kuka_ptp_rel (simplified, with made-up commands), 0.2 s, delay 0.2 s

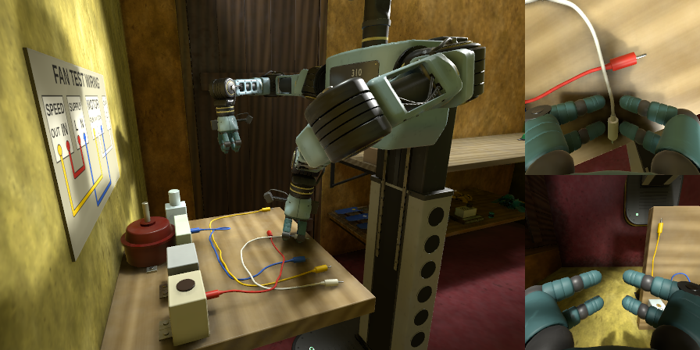R joints 111 85 -112 126 -87 90 131, 359 -333 175, -6 0 -100, 0 100 0, 22, tips 19 -19 109, 19 19 109, -19 19 109, -19 -19 109. L joints 79 18 -120 122 -128 68 -2, 284 11 -4, 15 -8 -99, -46 -89 0, 15, tips 19 15 109, 19 -16 109, -19 -17 108, -19 16 108. Torso joints 712. Base. Camera 576 640 376, -31 -91 -27, -94 33 -2

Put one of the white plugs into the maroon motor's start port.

R: GRIP(22.6)
L: GRIP(0.8)
L: SET_thumb({thumb_x 0.0, thumb_y -2.6, thumb_z 0.0})
L: SET_index({index_x 0.0, index_y 2.5, index_z 0.0})
L: SET_middle({middle_x 0.0, middle_y 2.1, middle_z 0.1})
L: SET_ring({ring_x 0.0, ring_y -2.1, ring_z 0.1})
